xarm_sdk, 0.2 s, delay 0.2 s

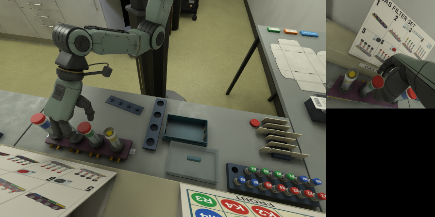R 217 -650 177, 2 -1 -100, 29 -96 2, 51, tips 20 21 148, 31 91 150, 8 91 150, -13 49 78. Base. Camera 572 -648 622, -38 43 -82, 73 68 2
arm.set_servo_cartesian([216.7, -650.0, 177.0, 179.1, -1.1, 16.9])
arm.set_gripper_position(373)
arm.move_thumb(19.6, 21.3, 148.4)
arm.move_index(31.1, 90.8, 150.0)
arm.move_middle(7.9, 91.0, 150.0)
arm.move_ring(-13.4, 49.4, 77.6)
base.move(0.0, 0.0, 0.0)

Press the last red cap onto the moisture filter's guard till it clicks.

arm.set_servo_cartesian([248.3, -610.6, 217.4, 179.4, -0.9, 15.4])
arm.set_gripper_position(366)
arm.move_thumb(19.2, 21.0, 148.5)
arm.move_index(31.1, 90.2, 150.0)
arm.move_middle(8.0, 90.6, 150.0)
arm.move_ring(-13.5, 48.7, 79.0)
